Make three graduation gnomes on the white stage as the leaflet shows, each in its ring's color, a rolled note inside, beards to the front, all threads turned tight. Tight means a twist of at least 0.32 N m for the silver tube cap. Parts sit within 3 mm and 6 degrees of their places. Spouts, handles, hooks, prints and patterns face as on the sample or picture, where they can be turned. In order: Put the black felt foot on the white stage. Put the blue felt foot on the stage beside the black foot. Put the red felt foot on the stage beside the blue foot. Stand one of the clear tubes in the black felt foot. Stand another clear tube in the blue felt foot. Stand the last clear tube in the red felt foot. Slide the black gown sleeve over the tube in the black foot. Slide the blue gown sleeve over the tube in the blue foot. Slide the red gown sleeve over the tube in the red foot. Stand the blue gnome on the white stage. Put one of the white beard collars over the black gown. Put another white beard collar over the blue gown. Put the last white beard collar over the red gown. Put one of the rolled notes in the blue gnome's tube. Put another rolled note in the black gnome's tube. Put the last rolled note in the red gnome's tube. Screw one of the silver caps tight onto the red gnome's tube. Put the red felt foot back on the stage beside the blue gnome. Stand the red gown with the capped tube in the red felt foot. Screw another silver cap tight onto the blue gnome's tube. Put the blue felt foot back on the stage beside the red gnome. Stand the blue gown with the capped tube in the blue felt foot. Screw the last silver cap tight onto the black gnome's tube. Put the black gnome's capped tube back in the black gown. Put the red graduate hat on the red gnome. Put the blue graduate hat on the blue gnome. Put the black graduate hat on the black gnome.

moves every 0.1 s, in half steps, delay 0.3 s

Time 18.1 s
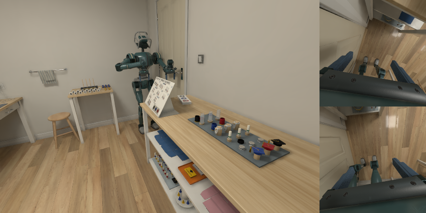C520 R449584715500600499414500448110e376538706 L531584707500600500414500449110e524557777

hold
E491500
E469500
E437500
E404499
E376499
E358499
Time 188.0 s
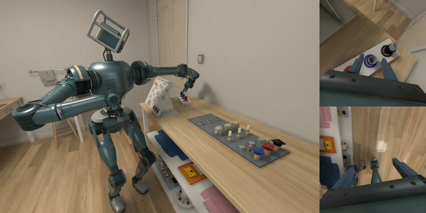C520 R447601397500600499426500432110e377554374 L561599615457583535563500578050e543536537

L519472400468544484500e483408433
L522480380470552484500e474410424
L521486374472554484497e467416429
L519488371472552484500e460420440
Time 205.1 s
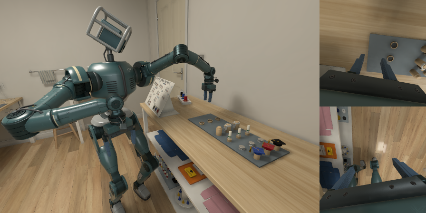C520 R454601382500600499426499432110e384554359 L588592505500600501529501404047e530506470

L527506370498492500500e490538472
L525512372498494500500e496540481
L525518376500494500500
L522530392
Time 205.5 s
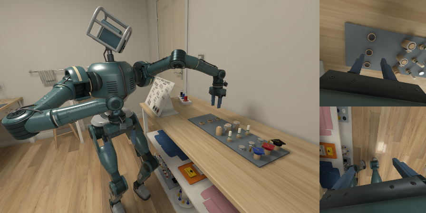C520 R454601382500600499426500432110e384554359 L594594477500600500535501406047e526513460

L519542418
L512546453
L506540483
L502522498
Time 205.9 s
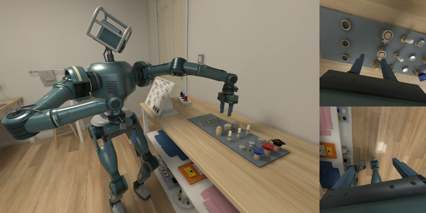C520 R454601382500600499426500432110e384554359 L598598451499600501538501408047e527524457

L502508502
hold
hold
hold
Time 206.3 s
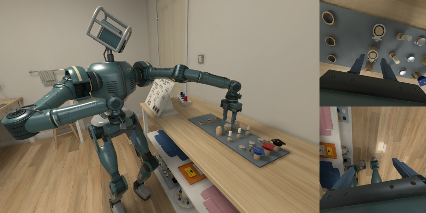C520 R454601382500600499426500432110e384554359 L600606445499600500538501408047e529532459

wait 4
L502510502
L502522502
L502528500
L500524498
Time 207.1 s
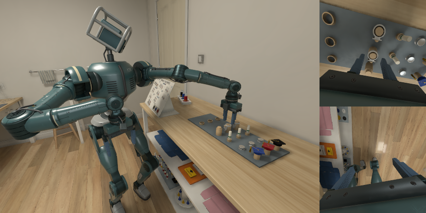C520 R454601382500600499426500432110e384554359 L600606445500600500538500408047e529532459

hold
L500504500
L500500500500498500480
hold
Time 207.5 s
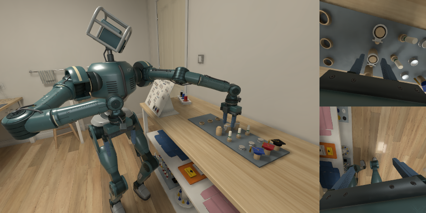C520 R454601382500600499426500432110e384554359 L600611445499600500538500408047e530535459

hold
hold
hold
L500502500
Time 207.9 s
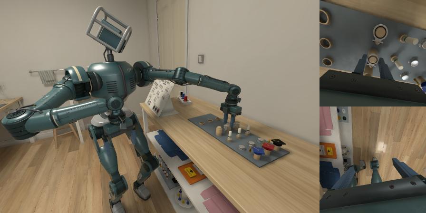C520 R454601382500600499426500432110e384554359 L600611445499600500539500408033e530535460

L500502500500500500492
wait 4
L500476500e494476499
L500448500e490460497
L499428504e488450496
L496428516500502500500
L490436545
